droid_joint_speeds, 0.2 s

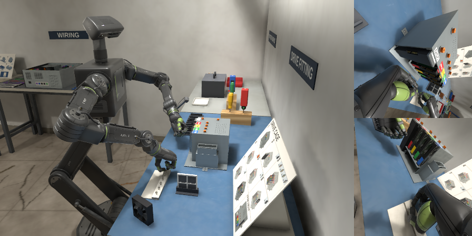R joints 39 85 -74 126 46 -29 29, 351 -293 17, 0 1 -100, 86 50 1, 0, tips 17 35 107, 19 54 108, 6 44 67, -10 41 60, -21 39 55. L joints 63 40 -98 114 -147 17 -6, 408 -63 111, -1 -100 4, -53 4 85, 0, tips 15 -44 124, 21 -54 126, 4 -51 125, -13 -51 121, -28 -53 109. Torso joints 420. Base. Camera 457 -1319 676, -5 93 -37, 100 4 -3

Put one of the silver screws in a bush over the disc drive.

[0.09, 0.06, 0.07, 0.10, 0.19, -0.11, -0.09, 0.99, 0.000, 0.000, 0.000, 0.000, 0.000, 0.000, 0.000, 0.000, 0.000, 0.000, 0.000, 0.000, 0.000, 0.000, 0.000, 0.00, 0.00, 0.00, 0.00, 0.00, 0.00, 0.00, 1.00, 0.000, 0.000, 0.000, 0.000, 0.000, 0.000, 0.000, 0.000, 0.000, 0.000, 0.000, 0.000, 0.000, 0.000, 0.000, 0.000, 0.000, 0.000, 0.00]
